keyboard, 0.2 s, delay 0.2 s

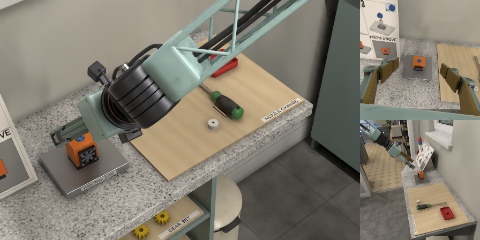R -186 856 867, -38 74 55, 82 0 57, 130. Base. Camera 1053, 0 70 72, 100 1 0

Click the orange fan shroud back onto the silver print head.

esc
